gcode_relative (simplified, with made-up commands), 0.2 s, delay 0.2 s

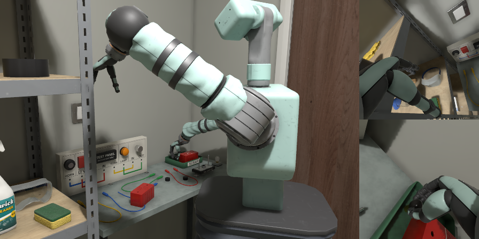R 404 -703 43, 0 0 -100, 85 -52 0, 17, tips 14 24 104, 17 53 105, 4 54 105. L 488 -22 479, 0 0 -100, -100 0 0, 81, tips 13 10 103, 18 -89 104, 3 -90 105. Base. Camera 36 862 564, 21 -96 -18, -98 -22 2

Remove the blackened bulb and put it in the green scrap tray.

T1 G91 G1 X0.0 Y0.0 Z0.0 A0.0 B0.0 C0.0 S21.9
T1 M100 (thumb) -0.1 -1.8 0.2
T1 M100 (index) 0.2 1.8 0.1
T1 M100 (middle) -0.2 1.8 0.2
